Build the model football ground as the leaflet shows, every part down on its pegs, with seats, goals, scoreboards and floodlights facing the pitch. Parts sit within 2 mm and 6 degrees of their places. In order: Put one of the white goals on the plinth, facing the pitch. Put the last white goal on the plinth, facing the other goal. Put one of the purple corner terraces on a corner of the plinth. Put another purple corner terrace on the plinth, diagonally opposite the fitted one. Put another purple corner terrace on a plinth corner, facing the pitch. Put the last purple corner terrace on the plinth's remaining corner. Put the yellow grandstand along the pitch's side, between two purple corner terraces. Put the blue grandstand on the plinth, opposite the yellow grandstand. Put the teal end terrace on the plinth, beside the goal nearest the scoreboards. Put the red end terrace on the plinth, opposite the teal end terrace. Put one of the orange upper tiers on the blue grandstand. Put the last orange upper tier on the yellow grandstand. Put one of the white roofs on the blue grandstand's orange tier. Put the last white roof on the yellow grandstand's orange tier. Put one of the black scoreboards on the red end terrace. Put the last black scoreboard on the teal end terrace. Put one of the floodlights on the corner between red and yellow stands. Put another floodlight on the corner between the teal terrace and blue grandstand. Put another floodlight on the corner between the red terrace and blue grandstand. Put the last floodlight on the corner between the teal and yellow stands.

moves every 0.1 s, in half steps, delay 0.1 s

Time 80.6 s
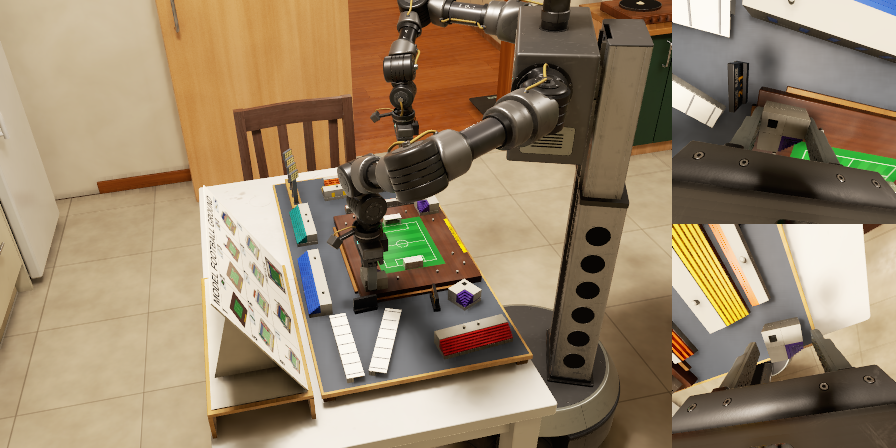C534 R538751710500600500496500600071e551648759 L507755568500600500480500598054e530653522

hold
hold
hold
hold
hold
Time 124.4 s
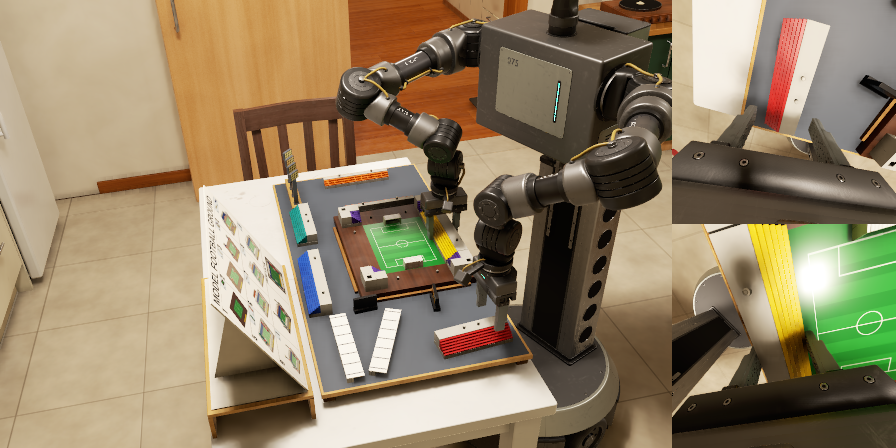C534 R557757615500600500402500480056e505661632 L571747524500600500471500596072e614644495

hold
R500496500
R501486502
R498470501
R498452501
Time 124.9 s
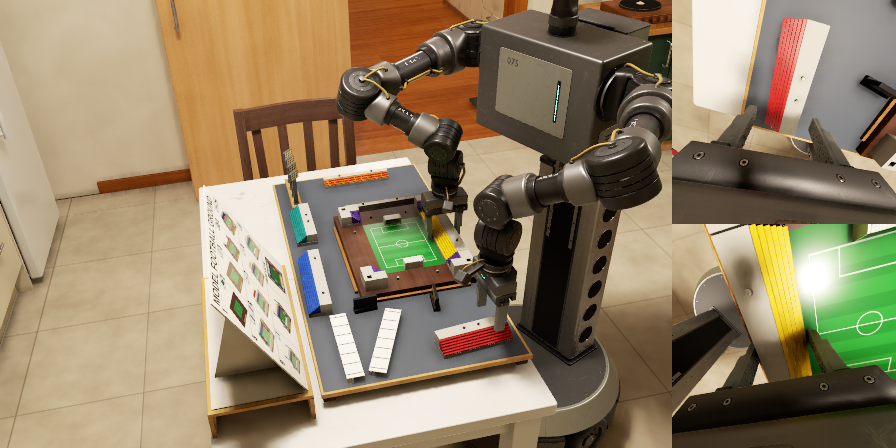C534 R557756615500600500402500480066e505661632 L571747524500600500471500596072e614644495

R495442498500500500503
R487442494
R465456486
R434478472e471466547
R405496459500502500500
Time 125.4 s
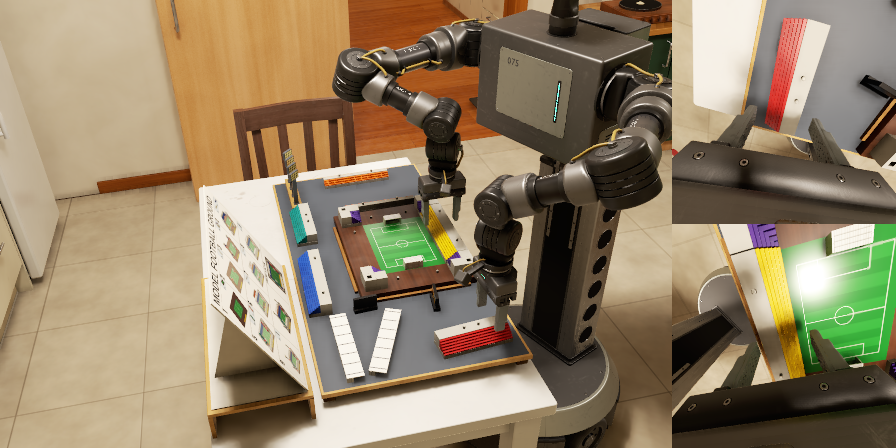C534 R554743613500600499402500480069e503649634 L571747523500600500471500596072e614644495

R385504452500502500500
R380504449
R377504448
R378504450
R377506448500502500500e500498500
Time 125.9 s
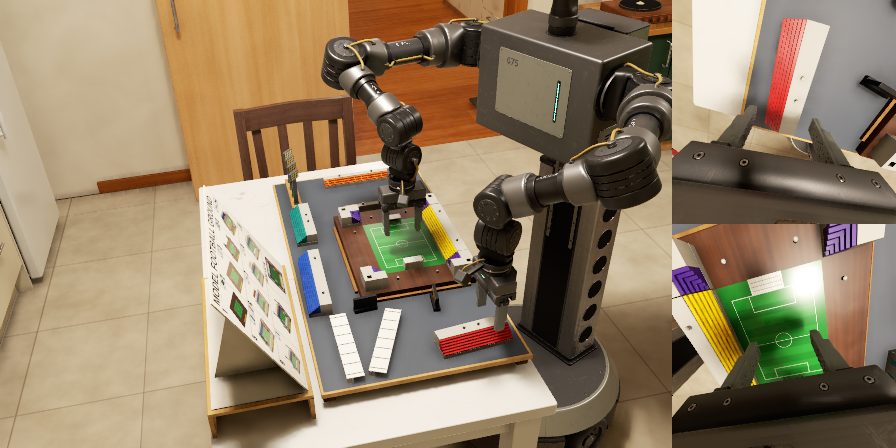C534 R526743601501600500402501481069e497646646 L571747524500600500471500596072e614644495

R380506449e506498487
R379506448499502503500e512502474
R377506448e520506458
R379504448e528514444
R389504450
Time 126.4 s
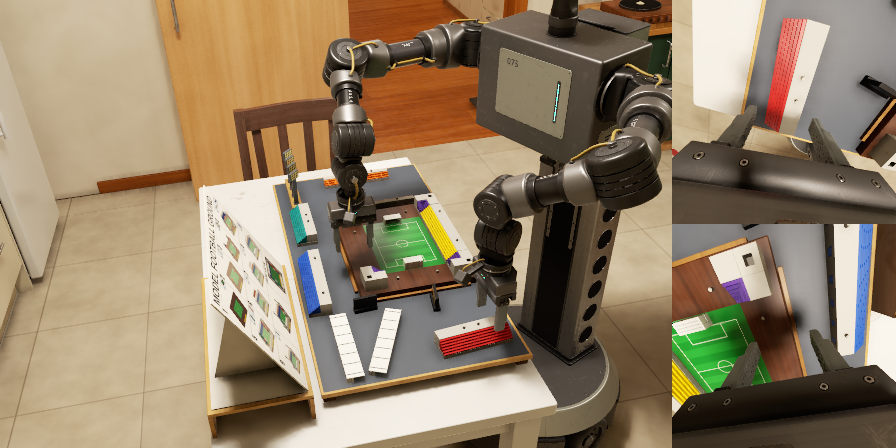C534 R495745588501600500402501482069e499647642 L571747524500600500471500596072e614644495

R404508457
R428508468501502502500
R453506477
R473504485499500503500
hold
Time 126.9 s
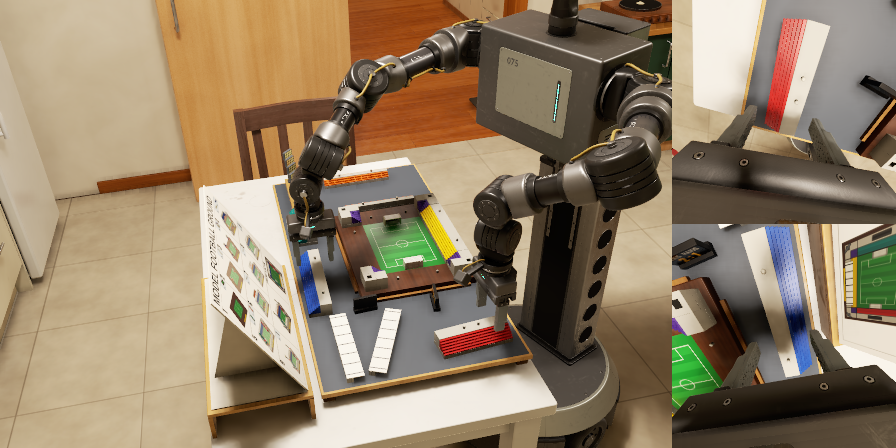C534 R473746578501600500401501483069e509655626 L571747523500600500471500596072e614644495

hold
R501500497
hold
hold
R501500502
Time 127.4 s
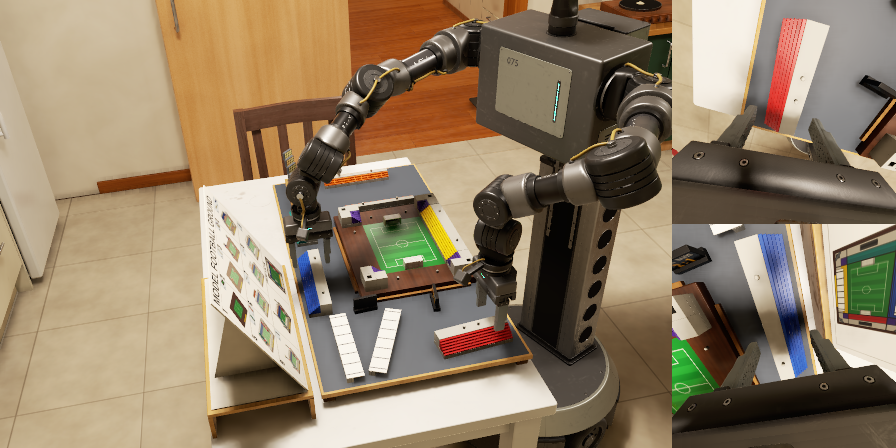C534 R472747577500600500402500483069e511656624 L571747524500600500471500596072e614644495

hold
hold
hold
hold
hold
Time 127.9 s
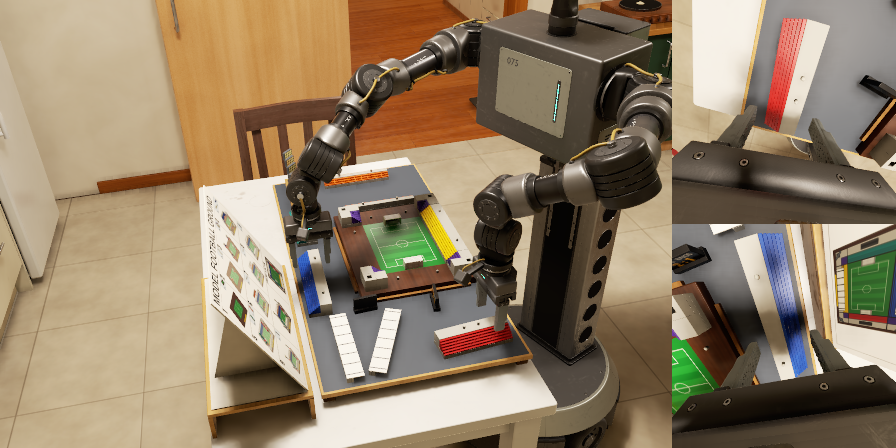C534 R472747577500600500402500483069e510656624 L571747524500600500471500596072e614644495

hold
hold
R500508500
R501520497
R501534497
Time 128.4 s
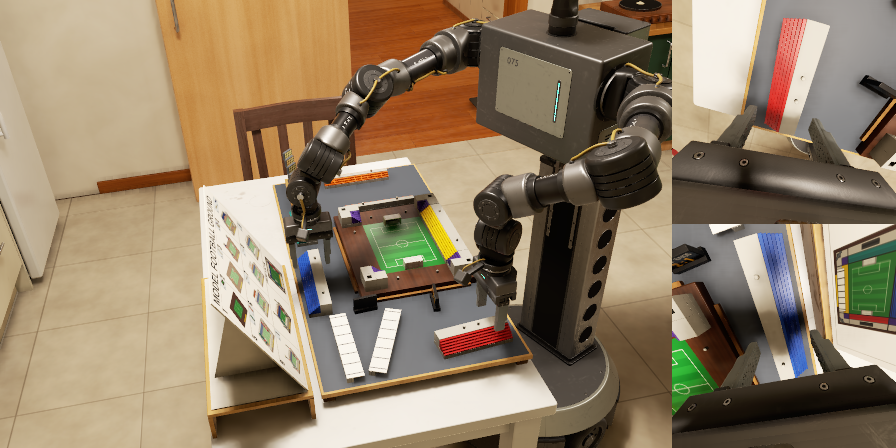C534 R472748577500600500402500483069e511657624 L571747524500600500471500596072e614644495

R501544497
R500550500
R502550499
R500540500
R500528500
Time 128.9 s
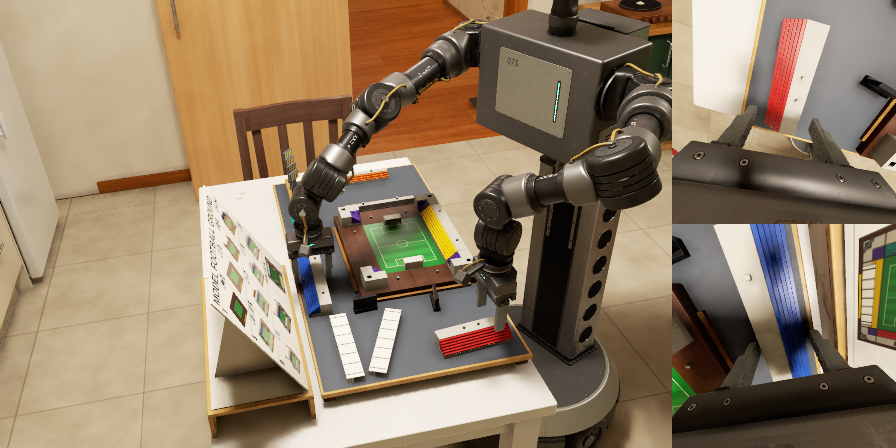C534 R472759577500600500401500483069e515666621 L571747524500600500471500596072e614644495

R500514500
hold
hold
R498500501500500500460
R498500501500500500460
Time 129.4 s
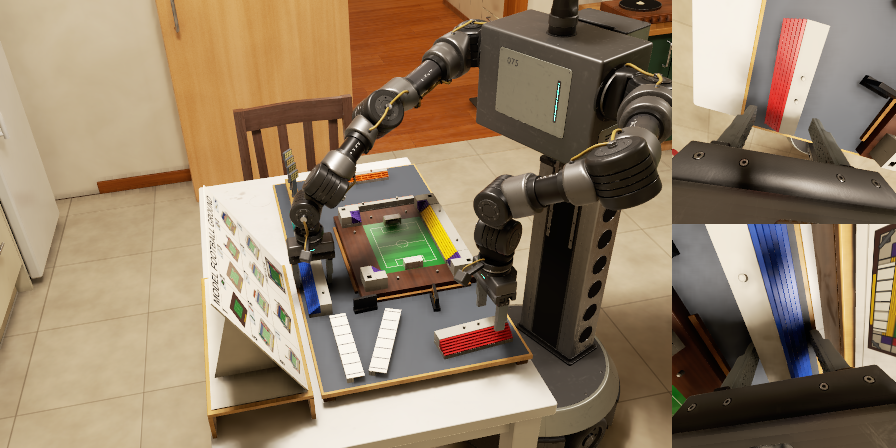C534 R473762577500600500402500483069e516670620 L571747524500600500471500596072e614644495

R500500500500500500460
R502500499500498500460
R502498499500500500490
R500498500500500500490
R500498500500500500490
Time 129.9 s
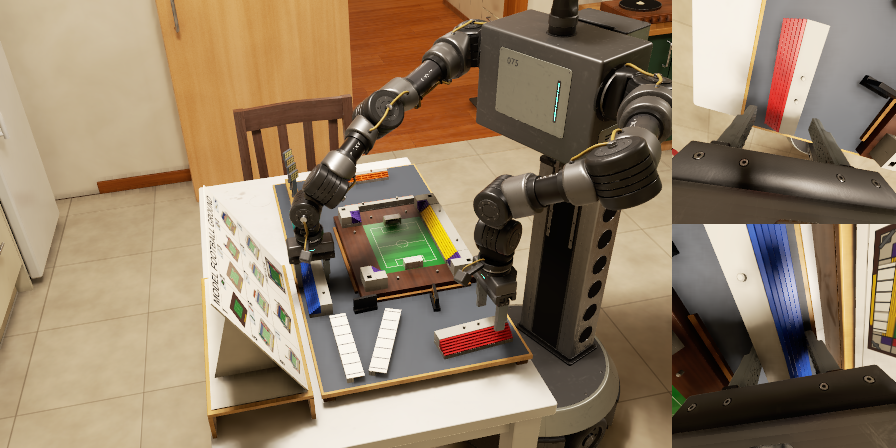C534 R473762577500600500402500483056e516670620 L571747524500600500471500596072e614644495

hold
hold
hold
hold
R500490500
